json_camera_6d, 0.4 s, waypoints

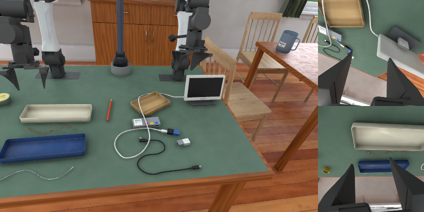R -446 -69 730, 0 96 29, 92 -12 38, 75. L 104 -160 867, -8 96 29, 88 -7 48, 75. Camera 558, 9 -79 -61
{"right": {"position": [-0.446, -0.069, 0.730], "rotation": [-0.394, -0.264, 0.881, 0.919, -0.115, 0.376], "gripper": 0.075}, "left": {"position": [0.104, -0.160, 0.867], "rotation": [-0.474, -0.287, 0.832, 0.877, -0.071, 0.475], "gripper": 0.075}}

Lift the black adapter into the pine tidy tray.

{"right": {"position": [-0.439, -0.069, 0.727], "rotation": [-0.412, -0.257, 0.874, 0.911, -0.131, 0.391], "gripper": 0.075}, "left": {"position": [0.105, -0.159, 0.862], "rotation": [-0.429, -0.309, 0.849, 0.899, -0.056, 0.434], "gripper": 0.075}}
